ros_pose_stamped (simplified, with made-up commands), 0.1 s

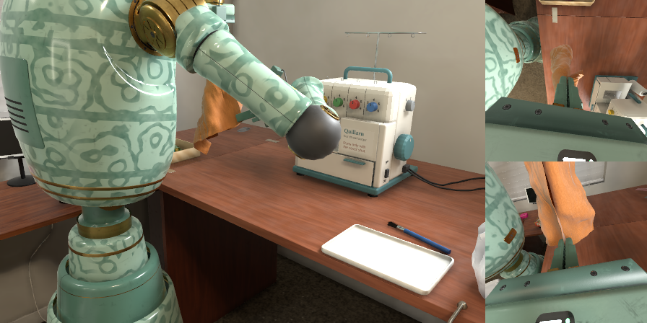R 367 -96 202, -14 92 -36, 99 16 1, 2. L 354 6 370, 0 0 -100, 99 -16 0, 2. Base. Camera -355 -870 416, 65 69 -31, 73 -68 0
right_pose: {position: {x: 0.3665, y: -0.0965, z: 0.2019}, orientation: {x: -0.533, y: -0.629, z: -0.370, w: 0.428}}
right_gripper: {position: 0.0017}
left_pose: {position: {x: 0.3543, y: 0.0064, z: 0.3698}, orientation: {x: -0.762, y: -0.648, z: 0.001, w: 0.002}}
left_gripper: {position: 0.0017}
base: {forward: 0.0000, left: 0.0000, turn_left: 0.000}

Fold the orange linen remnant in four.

right_pose: {position: {x: 0.3660, y: -0.0976, z: 0.2036}, orientation: {x: -0.539, y: -0.630, z: -0.367, w: 0.421}}
right_gripper: {position: 0.0038}
left_pose: {position: {x: 0.3546, y: 0.0082, z: 0.3694}, orientation: {x: -0.762, y: -0.648, z: 0.001, w: 0.002}}
left_gripper: {position: 0.0038}
